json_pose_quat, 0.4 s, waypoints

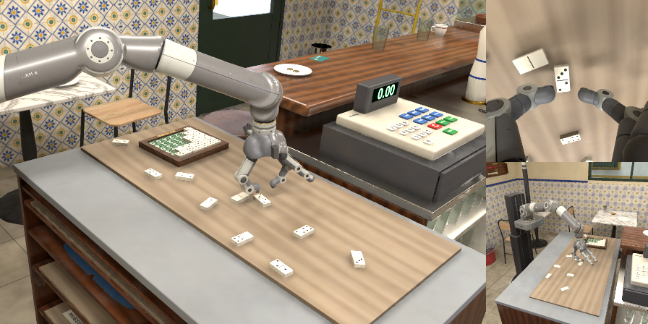R 820 -195 58, 11 -1 -99, 99 -10 11, 31, tips 0 -29 158, 30 125 157, 0 26 161, -30 124 157. Base. Camera 80 -1200 738, 49 75 -44, 85 -52 7
{"arm": {"position": [0.820, -0.195, 0.058], "rotation": [0.040, 0.741, 0.670, 0.038], "gripper": 0.031, "thumb": [0.000, -0.029, 0.158], "index": [0.030, 0.125, 0.157], "middle": [0.000, 0.026, 0.161], "ring": [-0.030, 0.124, 0.157]}, "base": [0.000, 0.000, 0.000]}

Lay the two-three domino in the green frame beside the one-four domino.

{"arm": {"position": [0.818, -0.191, 0.058], "rotation": [0.024, 0.653, 0.757, 0.027], "thumb": [0.000, -0.028, 0.158], "middle": [0.000, 0.026, 0.160], "ring": [-0.030, 0.124, 0.158]}}
